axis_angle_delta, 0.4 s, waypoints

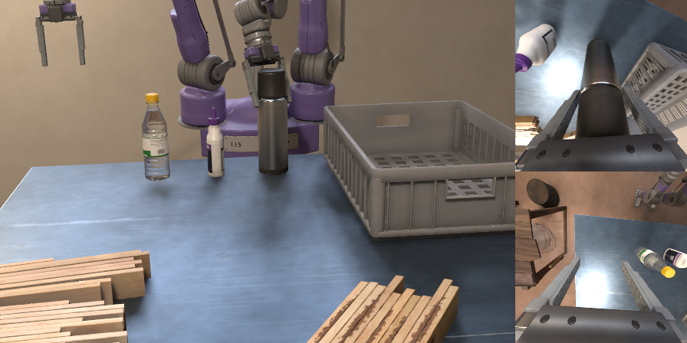R 392 -514 1100, 0 0 -100, 0 100 0, 80. L 437 -1 986, 39 16 -91, -38 93 0, 80. Camera 2208 -166 1357, -95 7 -30, 8 100 -3

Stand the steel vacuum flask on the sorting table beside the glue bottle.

right position: 0.0 0.0 0.0
left position: -4.0 -1.6 9.1; rotation: -0.88 0.29 0.38 0.1
